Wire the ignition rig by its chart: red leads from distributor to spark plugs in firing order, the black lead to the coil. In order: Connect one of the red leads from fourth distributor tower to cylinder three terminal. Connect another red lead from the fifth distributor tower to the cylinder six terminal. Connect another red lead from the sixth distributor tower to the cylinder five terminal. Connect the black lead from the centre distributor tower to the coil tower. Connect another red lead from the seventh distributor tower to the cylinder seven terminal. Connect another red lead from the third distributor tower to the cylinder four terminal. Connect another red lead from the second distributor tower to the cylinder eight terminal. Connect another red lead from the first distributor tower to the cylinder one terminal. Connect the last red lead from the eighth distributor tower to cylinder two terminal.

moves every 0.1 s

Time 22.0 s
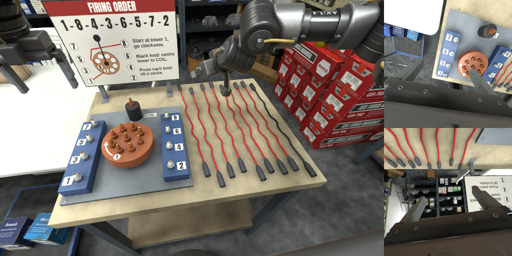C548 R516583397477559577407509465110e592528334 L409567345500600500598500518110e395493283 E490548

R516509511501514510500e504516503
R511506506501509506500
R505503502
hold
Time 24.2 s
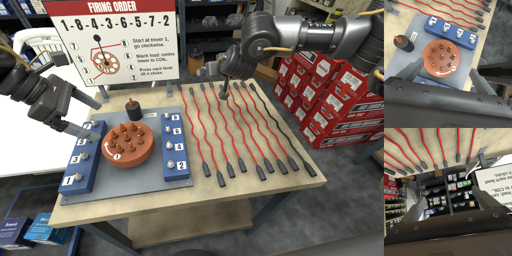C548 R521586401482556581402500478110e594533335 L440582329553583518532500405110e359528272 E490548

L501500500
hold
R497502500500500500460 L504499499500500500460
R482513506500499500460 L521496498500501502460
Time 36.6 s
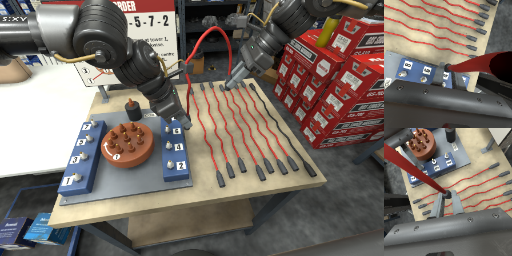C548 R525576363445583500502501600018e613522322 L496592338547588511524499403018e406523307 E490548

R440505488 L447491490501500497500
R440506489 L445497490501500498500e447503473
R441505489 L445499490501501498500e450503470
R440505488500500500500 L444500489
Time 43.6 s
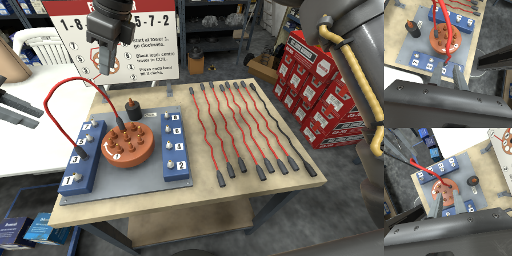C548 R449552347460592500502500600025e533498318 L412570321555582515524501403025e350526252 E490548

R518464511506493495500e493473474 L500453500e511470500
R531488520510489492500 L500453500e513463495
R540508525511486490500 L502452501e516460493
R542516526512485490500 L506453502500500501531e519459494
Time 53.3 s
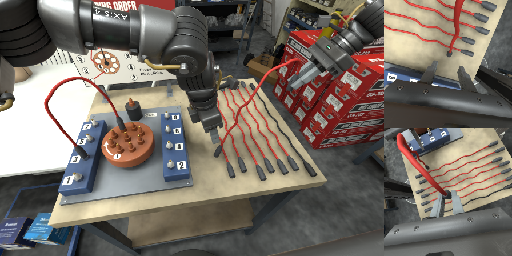C548 R575575361444583502502500600018e637526302 L518603335524597504524498403042e445517310 E490548

L519546501497500498490
L514541500e515529508
L510533500e514520504
L506522500e507515503
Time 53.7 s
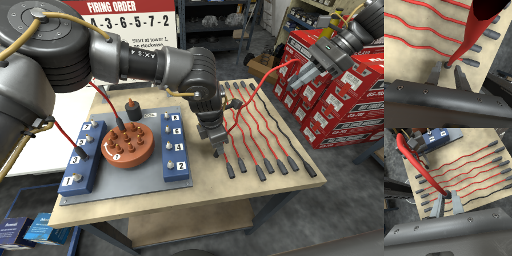C548 R575575361444583501502500600018e637526301 L524620335526597501524495403032e451529313 E490548

L504514500e505511502
L501506500
hold
hold
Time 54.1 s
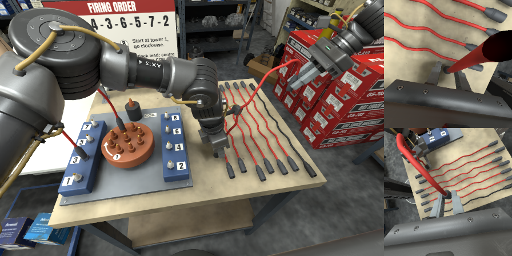C548 R575575361444583501502500600018e637526301 L525624335526597501524495403032e452532314 E490548

L499499500500500500468
hold
hold
L500500500
hold
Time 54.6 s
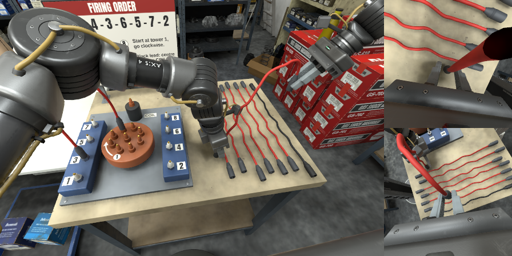C548 R575575361444583501502500600018e637526302 L525624335526597501524495403032e452532314 E490548

hold
hold
hold
hold
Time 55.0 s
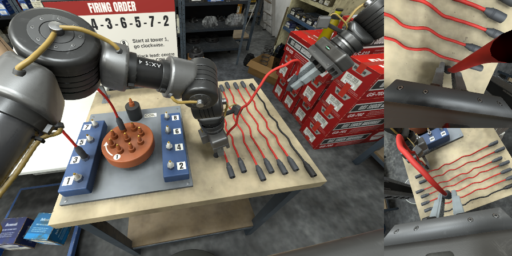C548 R575575361444583501502500600018e637526302 L525624335526597501524495403018e452532314 E490548

hold
R499500500 L497478497502493499500
R498500500 L494455494504487497500
R496499499 L493440493505483496500e477461491
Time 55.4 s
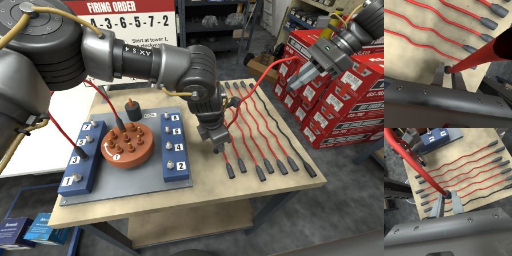C548 R575576361444583501502500600018e636526301 L523613333528596508534498406018e448527313 E490548

R494498498 L492440492504483496500e480460488
R489499497 L492441492503483496500e484461485
R482500497 L492442493504484496500e484462484
R466500495 L488448494504484497500e484466483
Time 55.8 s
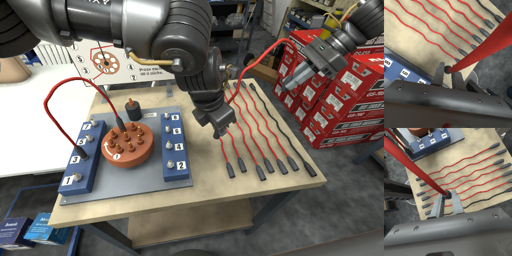C548 R569575361444583501502500600018e636526302 L520590331530593520555500416018e441511308 E490548

R450499493 L483452496504484497500e482468483
R441499492499500500500 L475460497503485497500
R440498492 L469466499503486497500
R440500493e475490521 L462475502503487497500
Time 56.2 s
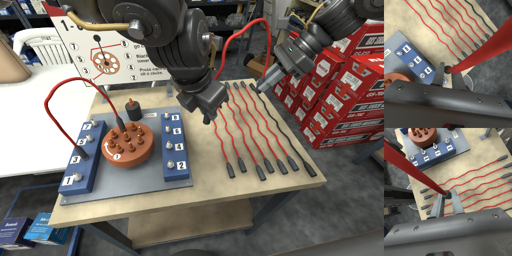C548 R548575358444583501502501600018e630525309 L510574330528591530571501429018e432500302 E490548

R440500493500499500500e471490523 L458481504503487497500
R441499493e468491524 L456489505503489498500
R440499493500500500500e465493525 L458494505502491498500
R441500494 L463499505501493499500
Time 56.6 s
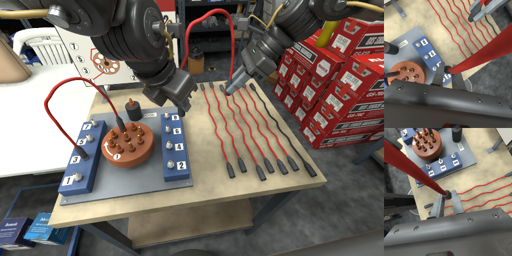C548 R524575355445583500502501600018e618521318 L494570332527589537580501440018e417498297 E490548

R441500494 L469500504501494499500
R442500494 L473500504501495499500
R441499494 L473500504501494499500
R441500494500500500500e450492518 L465500505502493499500e472502489
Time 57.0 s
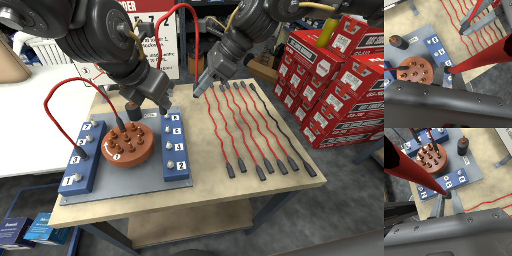C548 R501575352445583500502501600018e600519328 L482570333525588541585501447018e407499295 E490548

R442502494e449493515 L455502506502492499500e465503486
R446510494e453500514 L451506506502491498500
R454520495e459509514 L453513508502491498500
R472533497e474517512 L462523516501490499500
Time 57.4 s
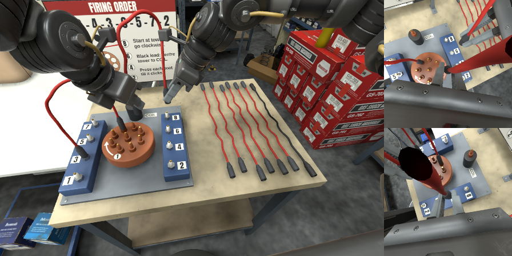C548 R481580350445584500502501600018e582519334 L464574336522586546590500457018e393502290 E490548

R490538500 L470530526500488500500
R501537501 L476534532500487501500
R504532500 L478532531501488501500
R502531499 L483532521501492501500
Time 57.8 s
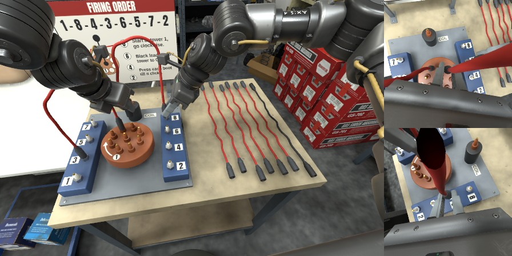C548 R480595350445583500502501600018e578527337 L454587347514586549596500473018e388512293 E490548

R499530499 L489530510
R499521499 L496520503
L500508501
hold
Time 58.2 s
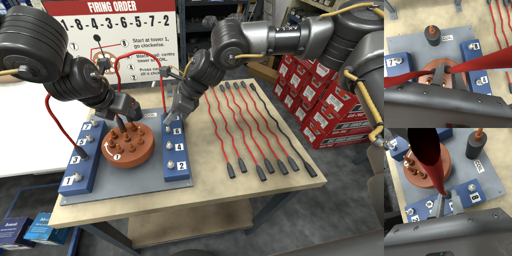C548 R480602350445583500502501600018e579533338 L452594349513586550597501474018e388518296 E490548

L501499499
R500499500
hold
hold
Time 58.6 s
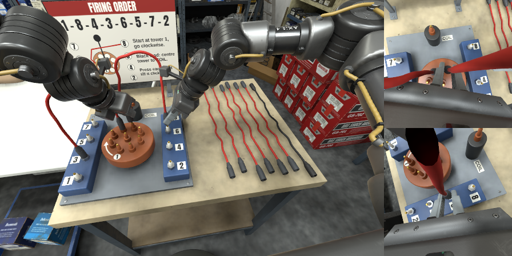C548 R480602350445583500502501600018e579533338 L452594349513586550597501474018e388518296 E490548

hold
R500501500 L500501500
R499504500 L500504501
R499509500 L500510501
R499513500 L500514501
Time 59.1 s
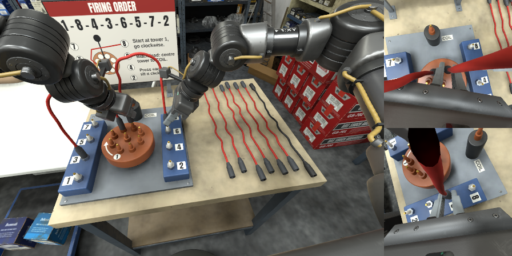C548 R480603350445583500502501600018e578534339 L452595350513586550597501474018e388519297 E490548

R500516500 L500517500e500509504
R500518500 L500518500e500509504
R500519500 L500518500
R500520500e497510502 L500520500
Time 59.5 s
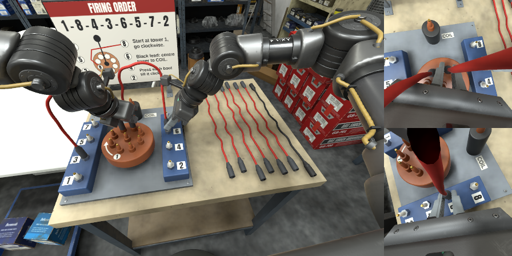C548 R479609351444583500502501600018e578538340 L452601350513585551597501474018e388523299 E490548

R500517500e497505501 L500518500
Re496504501
hold
hold
